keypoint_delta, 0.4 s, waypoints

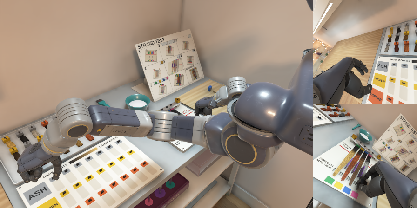R 216 640 830, 0 100 0, -69 0 73, 2, tips 15 35 124, 16 59 125, 7 45 63, -10 42 56, -22 41 51. L -276 527 429, 1 100 0, 100 -1 -2, 36, tips 16 -21 124, 24 -72 126, 6 -72 125, -10 -40 66, -22 -39 60. Base. Camera 692, 2 56 83, 100 -3 0

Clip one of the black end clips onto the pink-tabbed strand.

R504508496494500508501499502t502517494i503484494m500500500r500499501l500500500 L500500500505499501496499501t500500500i500500500m500500500r500500499l501499500 B500501500
